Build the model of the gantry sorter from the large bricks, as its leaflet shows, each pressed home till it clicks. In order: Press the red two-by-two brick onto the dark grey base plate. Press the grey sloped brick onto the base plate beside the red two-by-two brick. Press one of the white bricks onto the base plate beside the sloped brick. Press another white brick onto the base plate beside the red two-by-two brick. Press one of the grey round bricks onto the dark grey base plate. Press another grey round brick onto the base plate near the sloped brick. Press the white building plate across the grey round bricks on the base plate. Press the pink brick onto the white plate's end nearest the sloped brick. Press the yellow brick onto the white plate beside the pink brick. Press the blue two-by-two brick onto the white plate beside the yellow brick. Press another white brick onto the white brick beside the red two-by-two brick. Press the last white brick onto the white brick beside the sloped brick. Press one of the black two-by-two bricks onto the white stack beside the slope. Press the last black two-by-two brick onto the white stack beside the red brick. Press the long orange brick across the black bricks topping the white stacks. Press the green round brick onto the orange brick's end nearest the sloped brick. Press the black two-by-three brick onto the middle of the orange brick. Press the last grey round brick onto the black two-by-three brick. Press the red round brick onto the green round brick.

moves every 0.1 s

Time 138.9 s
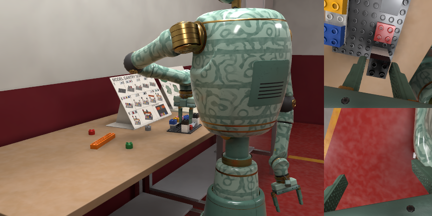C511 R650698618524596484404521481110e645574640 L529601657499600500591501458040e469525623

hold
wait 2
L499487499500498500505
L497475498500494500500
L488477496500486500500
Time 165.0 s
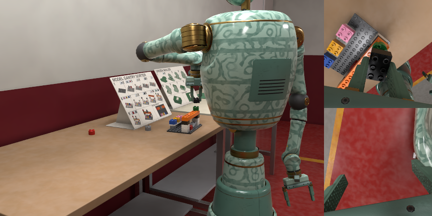C511 R668698629521596480402521497110e666574651 L545579688500600501600500497030e480514660

L479502457499530501500
L481504461499527501500
L486510472499521500500
L492516483499514500500
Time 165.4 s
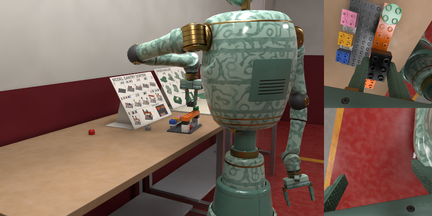C511 R668698629521596480402521497110e666574651 L538583674500600500592500462030e471516649

L496512492499507500500
hold
hold
hold
L500507500
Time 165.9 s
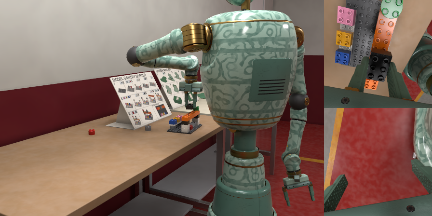C511 R668698629521596480402521497110e666574651 L537585673500600500591500458030e470518647

L500513500501500501500
L500512499
L500509500
L500506500
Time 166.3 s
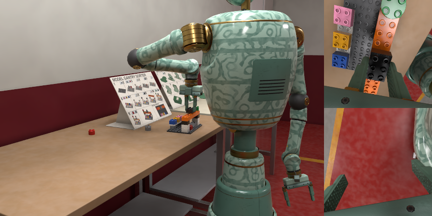C511 R668698629521596480402521497110e666574651 L537590673499600500591501458030e471522646

L500504500
L500506499
L500509499
L500511499
